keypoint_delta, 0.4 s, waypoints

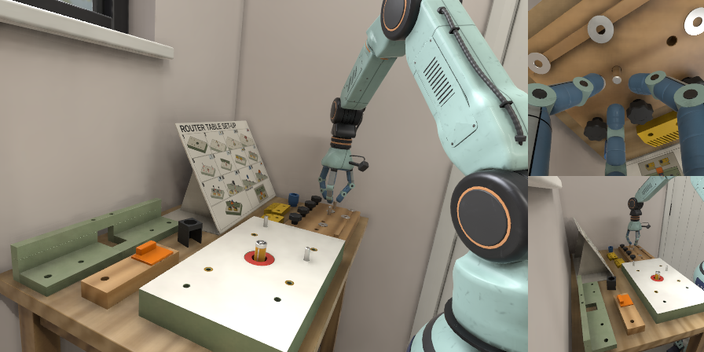R 231 256 898, 0 100 0, -100 0 -9, 27, tips 0 -21 147, 19 11 146, -19 11 147. Base. Camera 312, 2 23 97, 99 -10 0

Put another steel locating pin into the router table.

R499536499505501501496501501i500500500m500500500
